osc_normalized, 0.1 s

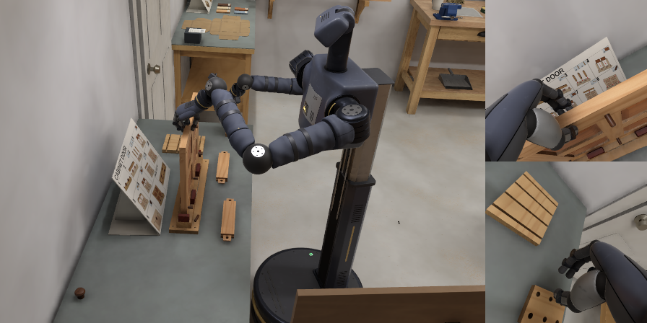R 309 -563 129, -15 -18 -97, 91 -41 -7, 24, tips 15 27 125, 24 66 125, 6 66 125, -10 40 66, -21 39 60. L 557 -87 360, -4 -17 -98, -97 26 0, 18, tips 16 -30 124, 24 -62 126, 6 -63 126, -10 -43 56, -22 -41 51. Base. Camera 759 1440 1268, -22 -80 -56, -97 23 5

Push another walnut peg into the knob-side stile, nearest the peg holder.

[-0.060, -0.122, -0.068, 0.064, -0.048, -0.004, 0.49, 0.000, 0.000, 0.000, 0.000, 0.000, 0.000, 0.000, 0.000, 0.000, 0.000, 0.000, 0.000, 0.000, 0.000, 0.000, 0.000, 0.000, 0.000, 0.000, 0.000, 0.000, 0.95, 0.000, 0.000, 0.000, 0.000, 0.000, 0.000, 0.000, 0.000, 0.000, 0.000, 0.000, 0.000, 0.000, 0.000, 0.000, 0.000, 0.000, 0.000]
